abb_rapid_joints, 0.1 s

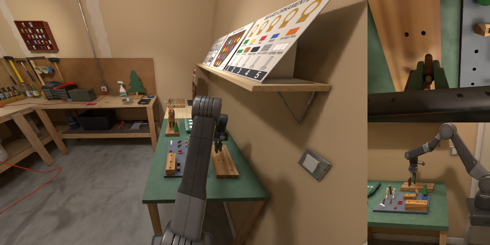R joints 19 49 63 0 68 -18, 618 -258 117, 0 0 -100, 2 100 0, 15. Torso joints 483. Base. Camera -76 -3 693, 88 -2 -47, -2 -100 0
MoveAbsJ [18.7,49.2,62.7,0.0,67.8,-17.6], vmax, fine, tool0;
g_MoveTo 14.9;
Set_torso [483.3];
Set_base [0.0,0.0,0.0];

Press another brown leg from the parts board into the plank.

MoveAbsJ [22.4,47.8,65.5,0.2,66.7,-21.0], vmax, fine, tool0;
g_MoveTo 0.0;
Set_base [0.0,0.1,0.0];
